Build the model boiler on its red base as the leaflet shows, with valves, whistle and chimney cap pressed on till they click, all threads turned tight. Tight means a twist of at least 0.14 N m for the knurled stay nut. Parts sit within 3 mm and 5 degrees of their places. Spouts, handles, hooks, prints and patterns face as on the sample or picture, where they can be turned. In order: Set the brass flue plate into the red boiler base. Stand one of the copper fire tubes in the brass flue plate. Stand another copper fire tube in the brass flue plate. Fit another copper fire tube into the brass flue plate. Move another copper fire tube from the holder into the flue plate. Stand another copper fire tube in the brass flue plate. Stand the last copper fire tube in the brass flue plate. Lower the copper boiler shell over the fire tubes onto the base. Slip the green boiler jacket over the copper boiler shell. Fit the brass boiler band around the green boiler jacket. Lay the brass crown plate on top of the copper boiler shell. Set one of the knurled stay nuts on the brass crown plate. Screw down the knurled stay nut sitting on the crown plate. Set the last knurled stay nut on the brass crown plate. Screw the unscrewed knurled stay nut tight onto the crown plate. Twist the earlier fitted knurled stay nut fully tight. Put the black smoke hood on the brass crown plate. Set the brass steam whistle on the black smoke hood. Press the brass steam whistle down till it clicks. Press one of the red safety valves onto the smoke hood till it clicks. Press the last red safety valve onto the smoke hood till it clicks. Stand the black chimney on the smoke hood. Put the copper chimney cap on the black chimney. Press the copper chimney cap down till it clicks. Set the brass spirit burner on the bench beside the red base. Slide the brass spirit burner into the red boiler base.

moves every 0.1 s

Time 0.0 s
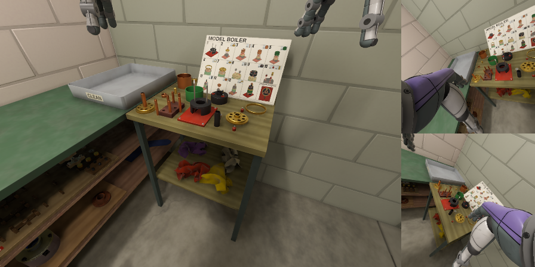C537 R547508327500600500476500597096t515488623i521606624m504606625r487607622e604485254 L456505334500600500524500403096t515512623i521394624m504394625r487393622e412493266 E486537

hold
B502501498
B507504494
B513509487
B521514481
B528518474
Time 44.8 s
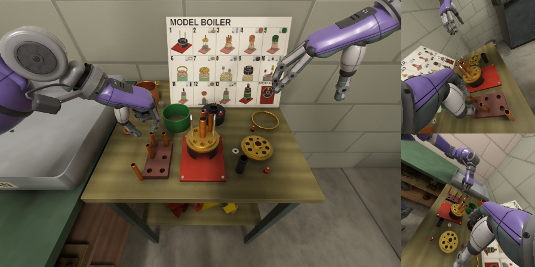C548 R551548324500600500404500526096t515488623i521606624m504606625r487607622e612529265 L463576320501600501406501465011t515471624i515435625m507456574r490460566e386548269 E500548

L499515488
L500511493
hold
hold
hold
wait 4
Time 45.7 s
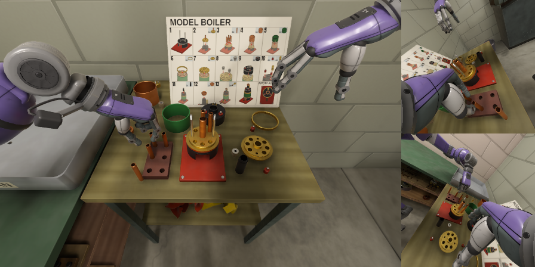C548 R551548324500600500404500526096t515488623i521606624m504606625r487607622e612529265 L462579318500600500406500466011t515471624i515435625m507456574r490460566e384549266 E500548

L500506500
L500511500500501500500
L500513500
L500510500
L501506500
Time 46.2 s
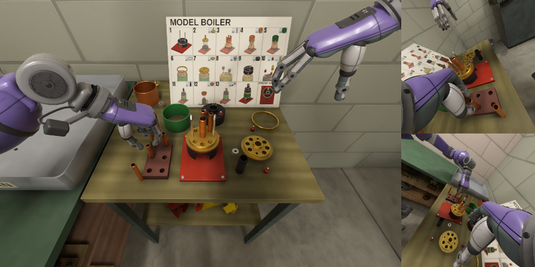C548 R551548324500600500404500526096t515488623i521606624m504606625r487607622e612529265 L463584318500600500406500466011t515471624i515435625m507456574r490460566e384551265 E500548

L500502500500500501500t500498500i500501500
L500500500t500496500i500503500
L500500500500501500500
Lt500497500i500503500
Lt500497500i500503500
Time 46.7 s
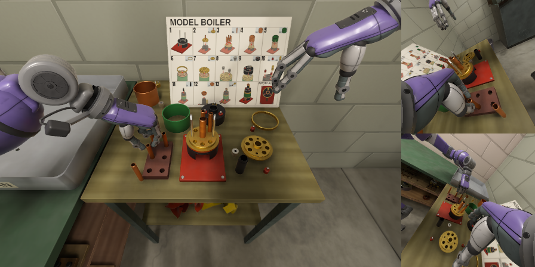C548 R551548324500600500404500526096t515488623i521606624m504606625r487607622e612529265 L463584318500600500406500467005t515467624i516438625m507456574r490460566e384551265 E500548

Li500503500
Lt499497500i500503500
Lt499497500i500503500
Lt500501500i500499500
Lt501497499i501504499m500500499r500500499
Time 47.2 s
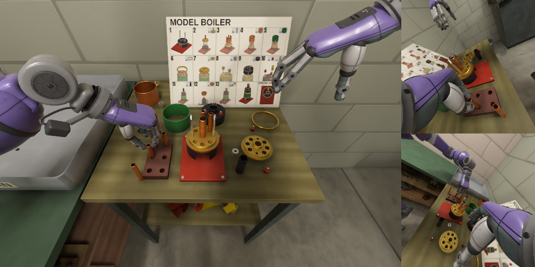C548 R551548324500600500404500526096t515488623i521606624m504606625r487607622e612529265 L463584318500600500406500467002t515466624i516440625m507456574r490460566e384551265 E500548

Lt501493498i501507498m500500497r500500497
hold
Lt500493498i501506498m500500497r500500497
Li501507498m500500497r500500497
L500499500m500500497
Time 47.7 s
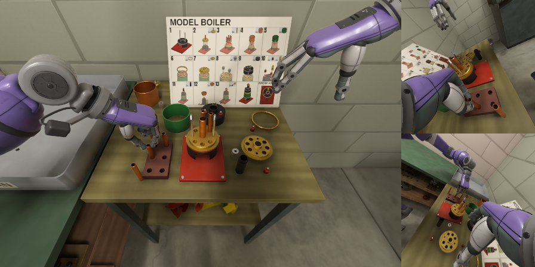C548 R551548324500600500404500526096t515488623i521606624m504606625r487607622e612529265 L463584318500600500406500467000t515464624i516442625m507456569r490460561e384551265 E500548

L500491500m500500497r500500497
L500481500500501500500
L499470503500505500500t501493498m500500497r500499497
L499463507500510500500
L499465513500512500500m500500497
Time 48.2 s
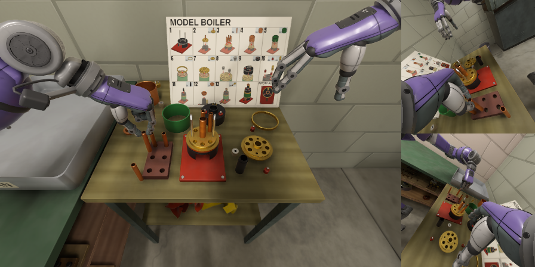C548 R551548324500600500404500526096t515488623i521606624m504606625r487607622e612529265 L462571320500600500403500476000t515464624i516442625m507456565r490459557e386548269 E500548

L502474517500512500500m500499498r500499499
L515481519499513500500
L531484519500515500500
L544487517500517501500e542492540
L551489515500519501500e547490539
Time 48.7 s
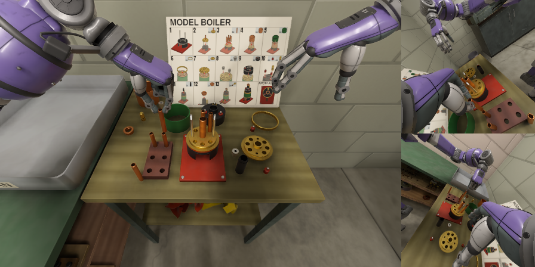C548 R551548324500600500404500526096t515488623i521606624m504606625r487607622e612529265 L475562329500600499400500502001t515464624i516442625m507455564r490458557e400545285 E500548

L549491512500518500500
L543494509500516500500
L533502507501513500500
L523512505501510500500
L511517503
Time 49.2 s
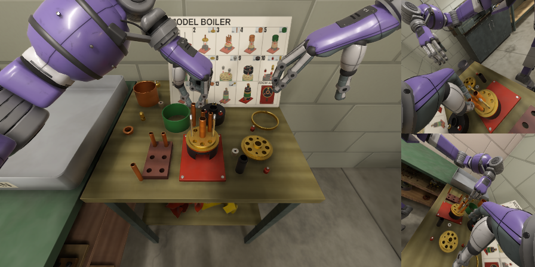C548 R551548324500600500404500526096t515488623i521606624m504606625r487607622e612529265 L493563333499600500403499526001t515464624i516442625m507455564r490458557e420543297 E500548

L504514501
L500509500
hold
hold
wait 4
L500500500500500499500
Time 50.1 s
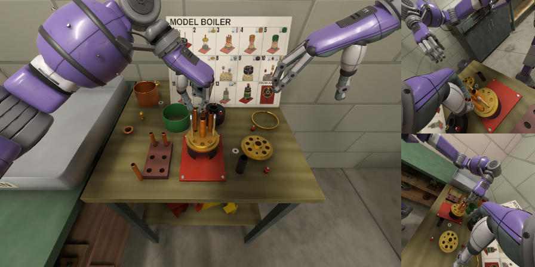C548 R551548324500600500404500526096t515488623i521606624m504606625r487607622e612529265 L493566333500600500403500526001t515464624i516442625m507455564r490458557e421545297 E500548

L499500500499500498500
L498501500499500498500
L499503500
L500505500
L500506500
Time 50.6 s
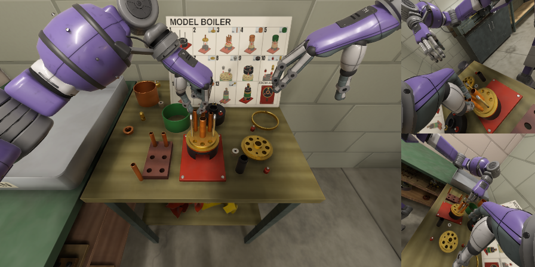C548 R551548324500600500404500526096t515488623i521606624m504606625r487607622e612529265 L493568333502600499403502526001t515464624i516442625m507455564r490458557e420546297 E500548

L500506500
L500506500
L500505500
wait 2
Lt501495498i501505498
Lt500498499i500502499
Lt500501500i500499500
Lt500501500i500499500
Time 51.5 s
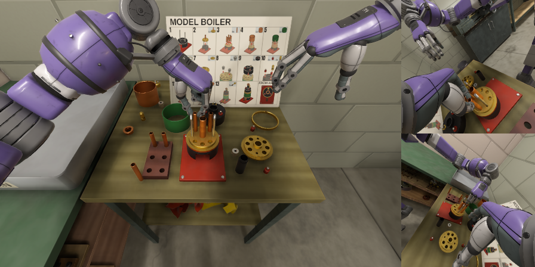C548 R551548324500600500404500526096t515488623i521606624m504606625r487607622e612529265 L493570333502600499403502526003t515466624i516441625m507455564r490458557e420547296 E500548

L500499500t500502500i500498500
L500492500
L499484500t500502500i499498500
L495478496t500503500i499496500m500500502r500501503
L488477490500499500500t500503500m500501507r500501505
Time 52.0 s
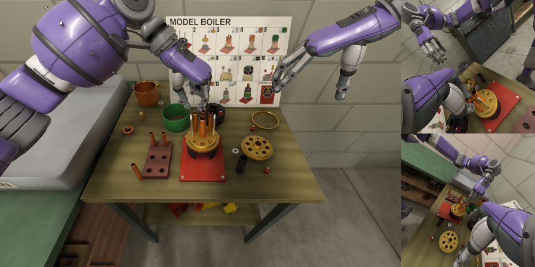C548 R551548324500600500404500526096t515488623i521606624m504606625r487607622e612529265 L492563332502600499403502526008t515469624i515437625m507455565r490459558e420545297 E500548

L478486482m499500505r500502506e475495489
L468499474500498500500t500502500m499500502r500501505
L462509469500498501500m500501504r500500504
L460513467499498501500
L459513467499498500500
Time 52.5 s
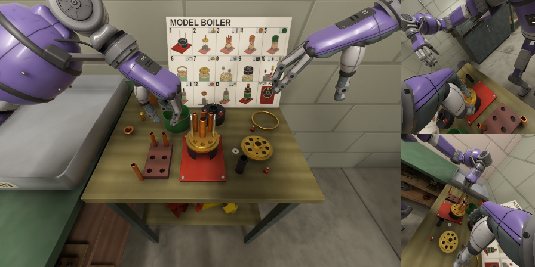C548 R551548324500600500404500526096t515488623i521606624m504606625r487607622e612530265 L475565318501600500403501522010t515471624i515435625m507457572r490459565e402547286 E500548

L459514467499497500500m500500502
L461515468500497501500
L467517472
L476520481499499501500e476498468
L485523489
